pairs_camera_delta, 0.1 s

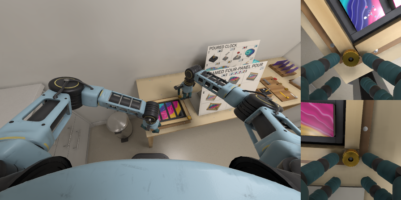R 237 -33 737, 0 54 84, -27 -81 52, 29, tips 19 -23 131, 19 22 131, -19 22 131, -19 -22 131. L 4 167 609, 1 54 84, 94 28 -18, 28, tips 19 22 131, 19 -22 131, -19 -22 131, -19 21 131. Base. Head 0 57. Camera 647, 0 -54 -84

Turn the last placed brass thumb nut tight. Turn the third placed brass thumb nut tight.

R: position x=-7 y=-8 z=+5 rotation rx=-0.1 ry=-19.7 rz=-30.8 index index_x=+0 index_y=+0 index_z=+0 middle middle_x=+0 middle_y=+0 middle_z=-1 ring ring_x=+0 ring_y=+1 ring_z=+0 | L: position x=+11 y=+1 z=+0 rotation rx=-0.1 ry=-19.1 rz=-29.9 grip=-1 thumb thumb_x=+0 thumb_y=+0 thumb_z=+0 index index_x=+0 index_y=+0 index_z=+0 middle middle_x=+0 middle_y=+0 middle_z=+0 ring ring_x=+0 ring_y=+0 ring_z=+0 | base forward=+0 left=+0 turn_left=+0.0 | head pan=+0.1 tilt=-0.1
